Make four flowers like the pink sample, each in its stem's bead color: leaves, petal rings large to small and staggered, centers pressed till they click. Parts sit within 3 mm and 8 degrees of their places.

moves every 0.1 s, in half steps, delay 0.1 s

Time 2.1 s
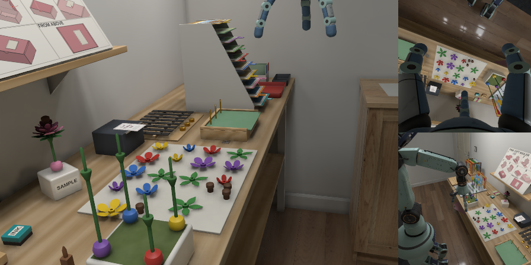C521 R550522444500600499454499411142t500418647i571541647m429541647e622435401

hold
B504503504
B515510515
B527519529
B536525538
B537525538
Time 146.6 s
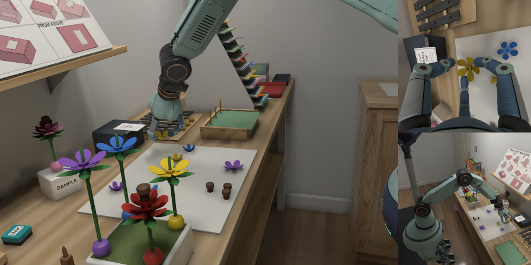C521 R466590490472586543546552428042t500471646i526514646m475514647e538476432

R513454408498494501500
R514452407498492501500
R513452410499490498500
R513452410499490498500
R513452410498490501500
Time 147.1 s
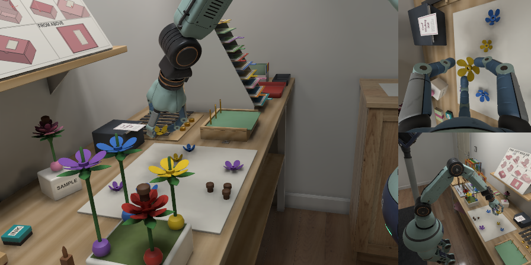C521 R469578468469586541551552431042t500471646i526514646m475514647e544464421

R513450408498488501500
R513452408497488499500
R513454410497490499500
R513454410498488501500
R513456408498488501500
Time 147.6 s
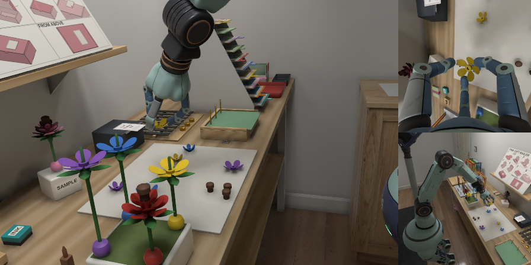C521 R473564440463585537558552437042t500471646i526514646m475514647e558449406

R512458406498488501500
R512460406497488499500
R514466406499490498500
R513468404500490500500
R514474401498490501500
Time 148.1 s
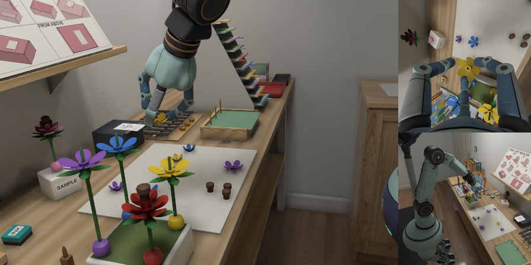C521 R477553414459585533564552443042t500471646i526514646m475514647e568443398

R513480399497490499500
R513488399497490499500
R513496399498492501500
R515506403498494501500
R512514413
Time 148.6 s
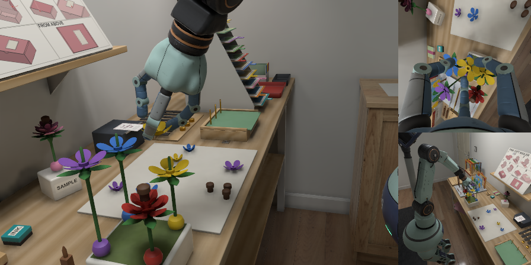C521 R480550387457585529568552448042t500471646i526514646m475514647e571442391

R509514434
R503510459
R502506481
hold
hold
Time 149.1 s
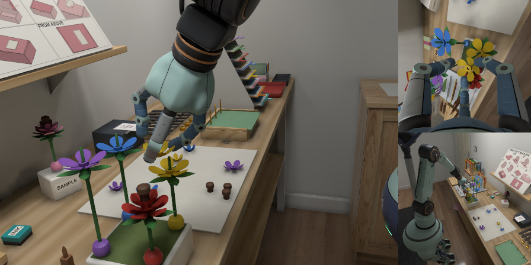C521 R482553377457586528568552448042t500471646i526514646m475514647e569443387

R498500501500498500500
hold
hold
hold
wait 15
R506504513
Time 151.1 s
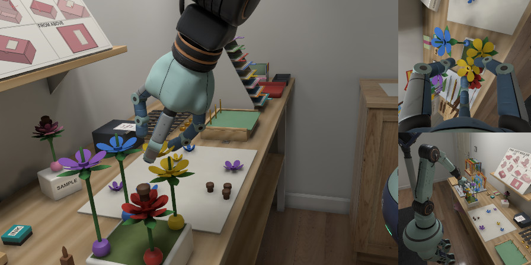C521 R481553377456586528568552449042t500471646i526514646m475514647e569443388

R511506524
R515506528
R514508526
R509510520
R502508510
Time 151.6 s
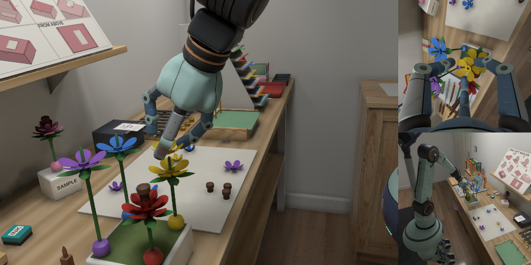C521 R485555383456586528568552448042t500471646i526514646m475514647e571442390

R502510504
R503512501
R500512500
R499514498
R500518500
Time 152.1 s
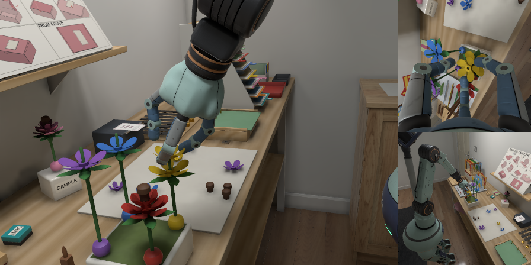C521 R485558384456586528568552448042t500471646i526514646m475514647e569443389

R500520500
R500514500
hold
hold
hold
hold
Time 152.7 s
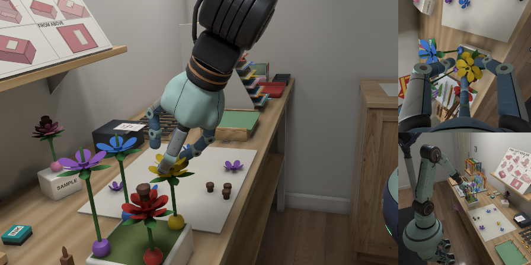C521 R485561384456586528568552448042t500471646i526514646m475514647e567444389

hold
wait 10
R500498500
Rt500499500i501501500m499501500
R500496500t500497500i502502500m497502500
R500494500t500496500i503502500m496502500
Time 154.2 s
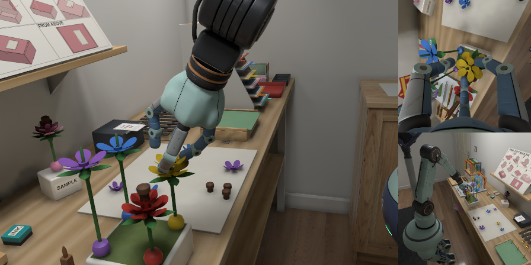C521 R485561384456586528568552448043t500471646i526515646m475514647e567443389

R500484500m497502500
R499472503t500501500i499500500m501500500
R498462523500504500500t500504499i495497498m506497498
R496462548497510499500t500504500i497498500m504498500
R493484571494520496500t500503499i496497499m504497499
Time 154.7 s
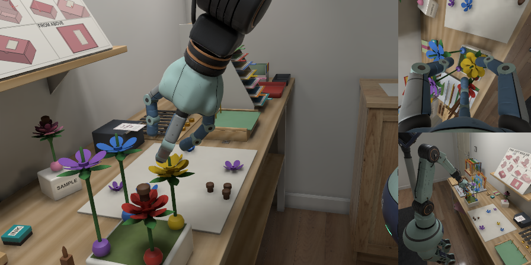C521 R484554387457586528567551447043t500470646i525515646m475515646e572441392

R490510584490528493500t500501501i500500501m500500501
R490526582488534492500t500503499i496498499m504498499
R493532576488534492500t500499501i501501501m499500501
R493532570487534495500t500499501m499501501
R493532565487536495500t500499501i502501501m498501501
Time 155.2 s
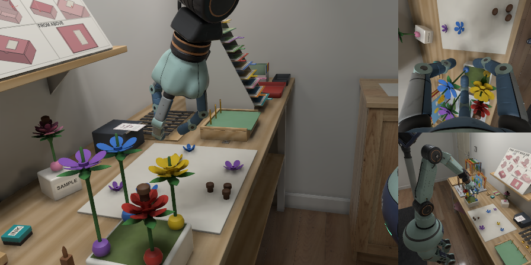C521 R483558408470591529552541425038t500472646i523514646m477513646e565444397

R494532562487536495500
R495530560488534497500
R494530558486534498500
R496532557485534500500
R496532557485534500500
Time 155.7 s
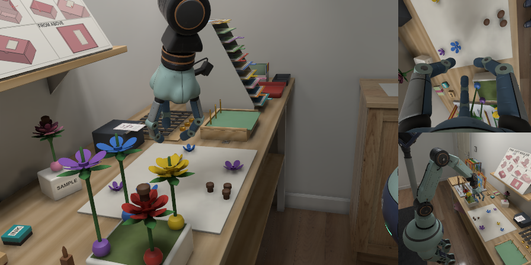C521 R482566423482595525528529408041t500472647i524514647m476514647e558449402

R495530555487534500500
R495532555487534501500
R495532555486534504500
R496532557486534504500
R496534557486534504500
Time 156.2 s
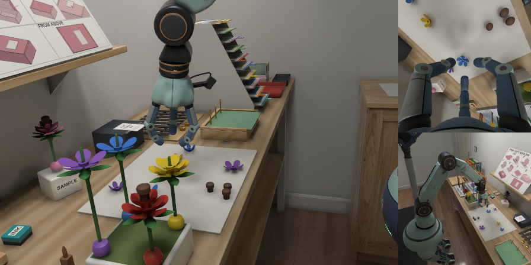C521 R480576439487598515493514401041t500472647i525514647m476514647e549457413

R496534557487534506500
R496536559488534508500
R496538563486534509500
R495538566486534509500
R495540571489534510500
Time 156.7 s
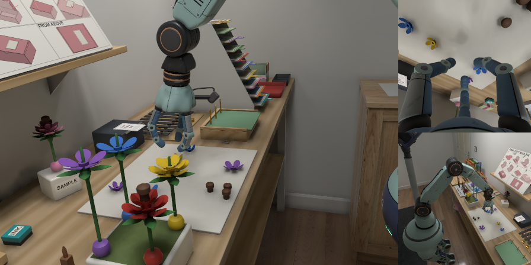C521 R479585454486599507464502407041t500472647i525514647m476514647e545463422

R496544572491532509500
R496546577493528508500
R495542575494522507500
R496532559496512506500
R496522539499506503500
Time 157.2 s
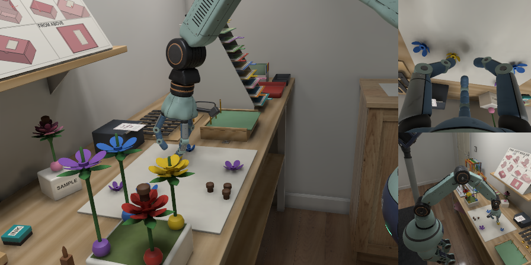C521 R477596474480598503440490421041t500472647i525514647m476514647e542475436

R498510519
hold
hold
hold
hold
R498508501500492500500
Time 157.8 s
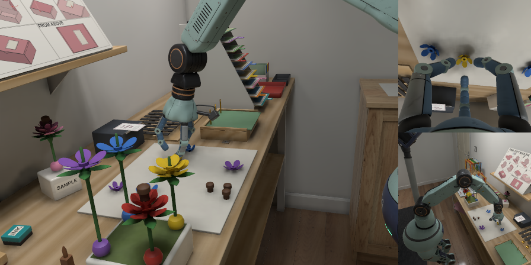C521 R477599479479598503438489422041t500472647i525514647m476514647e541479439

R496516502500486500500
R496518502500486500500
R498518501500490500500
R498518501
R500518500
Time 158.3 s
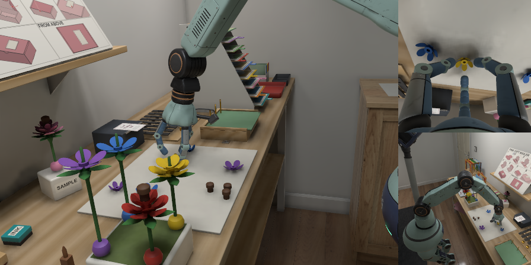C521 R476604479479598501446489417041t500472647i525514647m476514647e540482441

hold
hold
hold
Rt500505500i496497500m505497500
hold
Rt500506500i496497500m505497500
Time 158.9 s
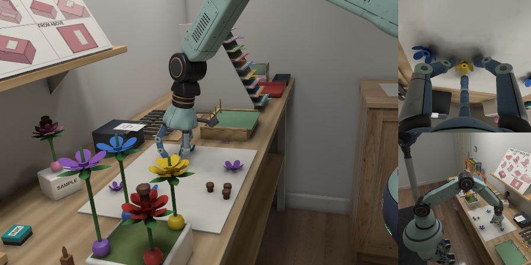C521 R476605479479598501446489417039t500473647i524514647m476514647e539483441

Rt500505500i495498500m505497500
Rt500502499i498499499m502499499
hold
Rt500500499
hold
